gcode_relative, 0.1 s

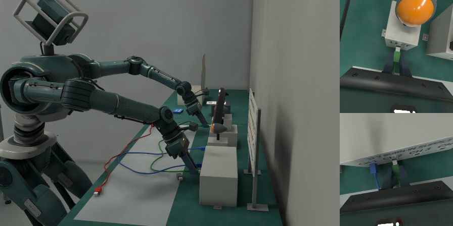R 627 -197 46, 51 0 -86, 0 -100 0, 16. L 629 382 44, 52 -1 -86, -1 -100 0, 16. Base. Camera 734 -1318 519, -16 96 -24, 99 16 -1

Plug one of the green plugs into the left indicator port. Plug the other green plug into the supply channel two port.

T1 G91 G1 X2.2 Y-0.3 Z0.5 A0.0 B0.0 C0.0 S0.0
T2 G91 G1 X2.4 Y0.7 Z-0.2 A0.0 B0.0 C0.0 S0.0
